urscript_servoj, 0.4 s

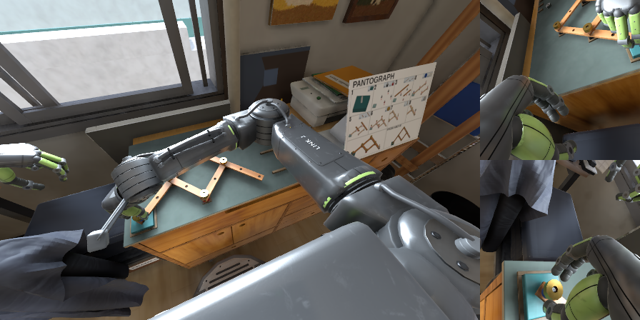R joints 84 1 -92 105 54 -65 55, 347 184 59, 0 0 -100, 54 84 0, 33, tips 15 23 124, 23 71 125, 6 71 126, -10 40 66, -22 39 59. L joints 97 69 -93 81 124 -74 -61, 486 363 133, 0 0 -100, -34 94 0, 33, tips 15 -23 124, 23 -71 126, 6 -70 125, -10 -40 66, -21 -39 59. Torso joints 357. Base. Head -21 51. Camera 93 -25 500, 58 -23 -78, -36 -93 0
servoj([1.4666, 0.0111, -1.6132, 1.8353, 0.9413, -1.1380, 0.9522]) # right
rq_move(168) # right
set_thumb([0.015, 0.023, 0.124]) # right
set_index([0.023, 0.071, 0.125]) # right
set_middle([0.006, 0.071, 0.126]) # right
set_ring([-0.010, 0.040, 0.066]) # right
set_little([-0.022, 0.039, 0.059]) # right
servoj([1.6868, 1.2020, -1.6159, 1.4187, 2.1583, -1.2982, -1.0662]) # left
rq_move(168) # left
set_thumb([0.015, -0.023, 0.124]) # left
set_index([0.023, -0.071, 0.126]) # left
set_middle([0.006, -0.070, 0.125]) # left
set_ring([-0.010, -0.040, 0.066]) # left
set_little([-0.021, -0.039, 0.059]) # left
set_torso([0.357])
set_base([0.000, 0.000, 0.0000])
set_head([-0.3724, 0.8902])

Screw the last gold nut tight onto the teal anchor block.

servoj([1.4631, 0.0123, -1.6160, 1.8384, 0.9356, -1.1382, 0.9593]) # right
rq_move(193) # right
set_thumb([0.015, 0.028, 0.124]) # right
set_index([0.023, 0.066, 0.125]) # right
set_middle([0.006, 0.065, 0.126]) # right
set_ring([-0.010, 0.041, 0.066]) # right
set_little([-0.021, 0.039, 0.058]) # right
servoj([1.6876, 1.2018, -1.6158, 1.4186, 2.1580, -1.2986, -1.0653]) # left
rq_move(169) # left
set_middle([0.006, -0.071, 0.125]) # left
set_base([0.000, 0.000, -0.0001])
set_head([-0.3704, 0.8906])
